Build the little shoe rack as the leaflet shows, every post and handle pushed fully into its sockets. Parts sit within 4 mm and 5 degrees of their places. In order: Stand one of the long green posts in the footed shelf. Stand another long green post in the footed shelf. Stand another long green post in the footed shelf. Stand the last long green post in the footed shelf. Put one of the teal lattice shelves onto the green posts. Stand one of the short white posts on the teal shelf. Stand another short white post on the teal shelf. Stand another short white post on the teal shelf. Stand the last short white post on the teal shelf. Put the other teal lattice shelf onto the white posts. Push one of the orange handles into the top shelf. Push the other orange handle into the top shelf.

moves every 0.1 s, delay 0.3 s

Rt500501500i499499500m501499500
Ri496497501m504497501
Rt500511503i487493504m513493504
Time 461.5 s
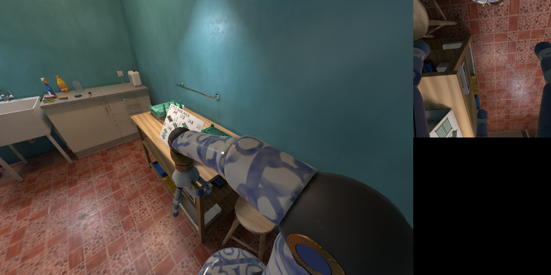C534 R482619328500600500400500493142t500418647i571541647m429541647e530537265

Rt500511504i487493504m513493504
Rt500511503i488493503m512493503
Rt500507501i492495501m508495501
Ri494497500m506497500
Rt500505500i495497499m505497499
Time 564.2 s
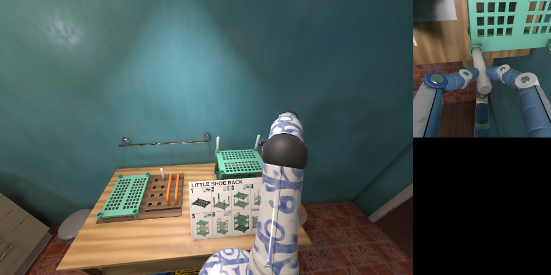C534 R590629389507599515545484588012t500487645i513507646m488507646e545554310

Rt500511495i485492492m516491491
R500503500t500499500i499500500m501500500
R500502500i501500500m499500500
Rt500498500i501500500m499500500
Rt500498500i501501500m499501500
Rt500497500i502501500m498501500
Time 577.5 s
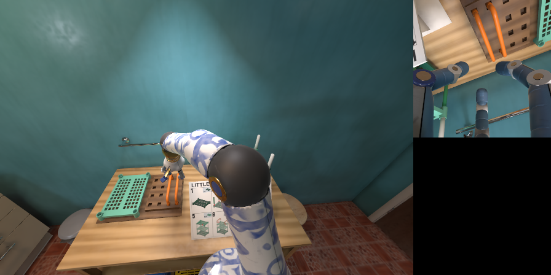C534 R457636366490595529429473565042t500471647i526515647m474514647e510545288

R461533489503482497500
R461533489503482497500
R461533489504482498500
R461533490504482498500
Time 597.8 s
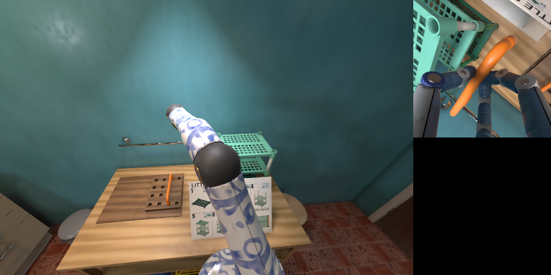C534 R498610385539591515409540493009t500482646i507508642m495508642e508552301

R549477509
R553485510
R555493510
R555498510
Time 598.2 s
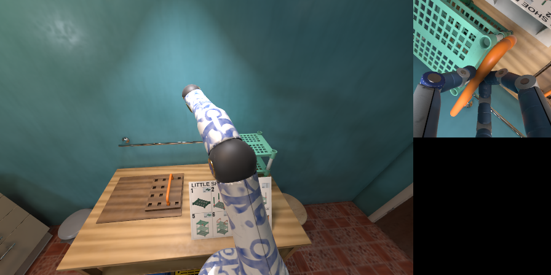C534 R516595388539591515409540492009t500482646i507508642m495508642e515550301

R555499510
R556499510
R556500510
R556500510e515506512
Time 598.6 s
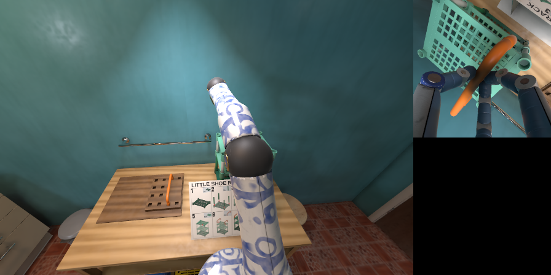C534 R543592392539591515409540492009t500482646i507508642m495508642e523549303

R555499511
R554500510
R554501510501501499500
R545504508
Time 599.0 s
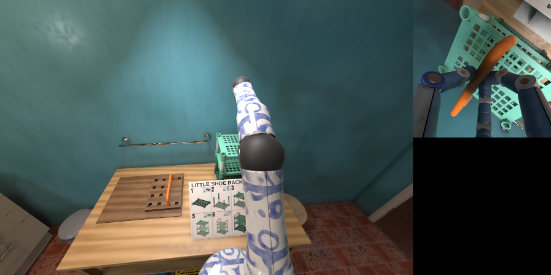C534 R564592396539591514409540492009t500482646i507508642m495508642e531552309

R530510506
R516509503
R506505501
hold
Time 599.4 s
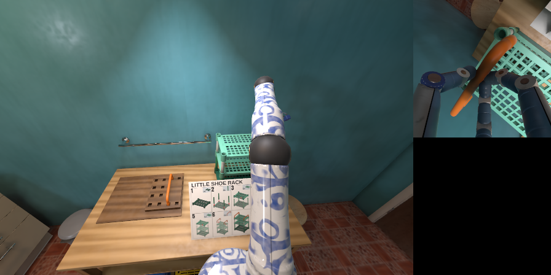C534 R585594400539591514409540493009t500482646i507508642m495508642e539557315

hold
hold
hold
R500501500502500499500
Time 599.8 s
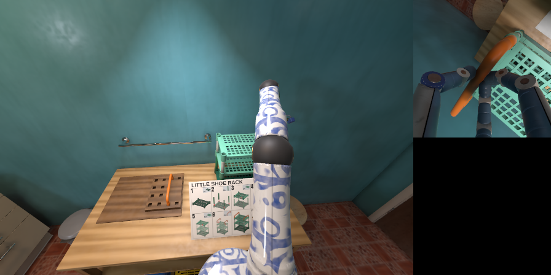C534 R587596400539591515409541494009t500482646i507508642m495508642e540557315

R500503500503501499500
R501504499504501499500
R501504500504501499500
R500505500503501500500
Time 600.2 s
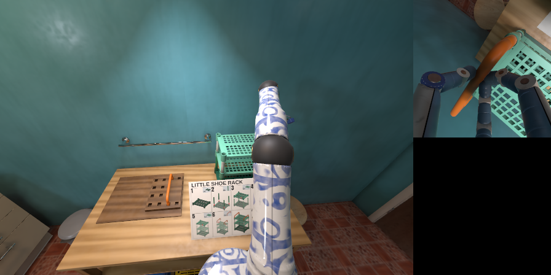C534 R587596400540590517409542495009t500482646i507508642m495508642e539556313

R500506500502501500500
R500508500
R500509500
R500509500
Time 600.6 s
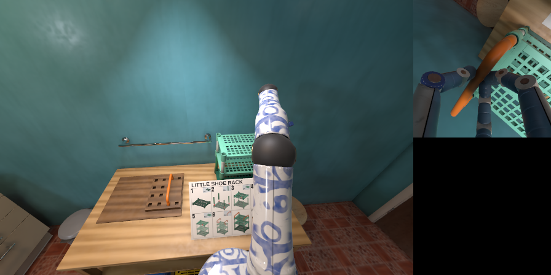C534 R588599401541589520409542498009t500482646i507508642m495508642e538554311

R500509500
R500509500
R500508500
R500504500
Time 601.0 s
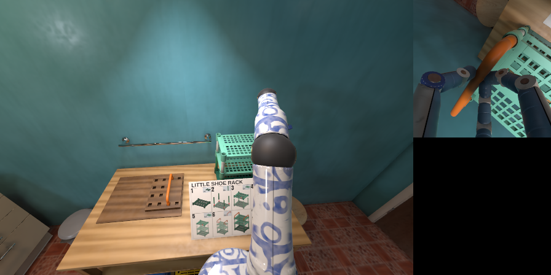C534 R588603401541589520410543498009t500482646i507508642m495508642e538553310

R500502499
hold
hold
Rt500517492i489490492m511490492
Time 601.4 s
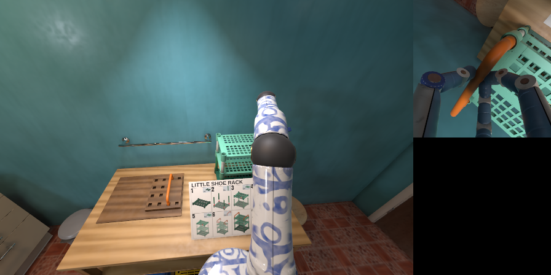C534 R588605401542589520410543498009t500482646i507508642m495508642e537553310

R500501501t500506498i496497498m504496498
R500500501t500499500i501500500m499500500
R501500500t500499500i501501500m499501500
Rt500499499i501501499m498501499
R500500500t500499499i502501500m498501500
Rt500495499i506502501m492503501
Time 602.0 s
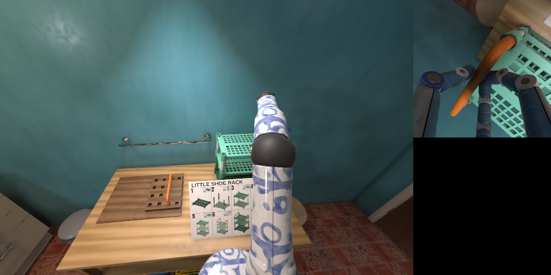C534 R588604401541589520410543498012t500480647i508509643m494508642e537553310

Rt500490500i513505503m484506504
Rt500492500i513504503m485505503
Rt500496500i510503503m489503503
R500496500i506502502
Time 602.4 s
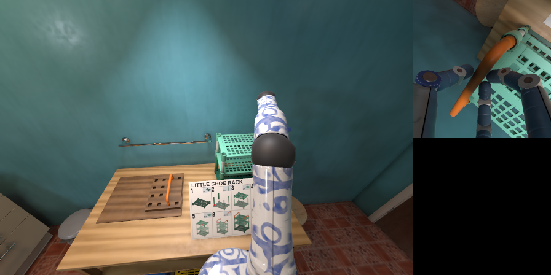C534 R588604401541589520410543498029t500472646i516512644m484512644e537553310

R500487499
R498478499i502501500
R490473498m499500500
R478476496500500501500i501500500
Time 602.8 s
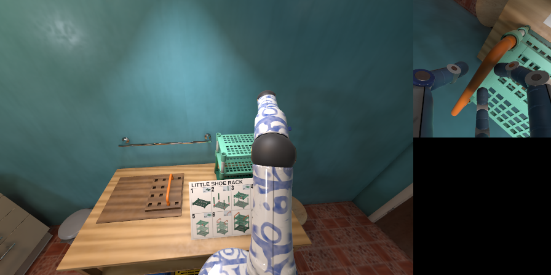C534 R588602401541589520410543498040t500470646i523514646m476514646e538553310

R462489493499500503500
R451502491499500504500
R446510491499500504500
R446512490499499505500
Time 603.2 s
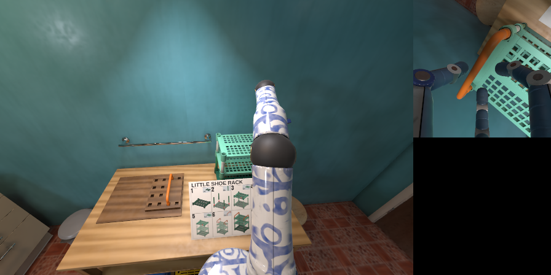C534 R578593399540590520409541498042t500470646i525515646m475514646e535552308

R447512490498499505500
R447512491498500504500
R446513491498500504500
R446513490499499505500
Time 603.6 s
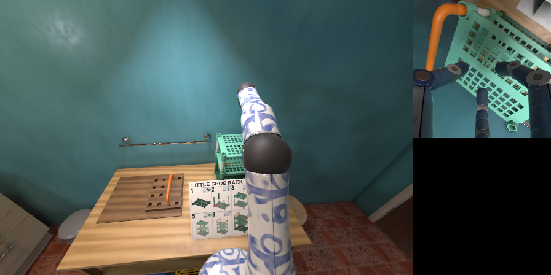C534 R555598395534592520406535497042t500470646i525515646m475514646e528548302

R447512490499499505500
R447512491499500504500
R447514491498500504500e483503498
R447516491498499505500
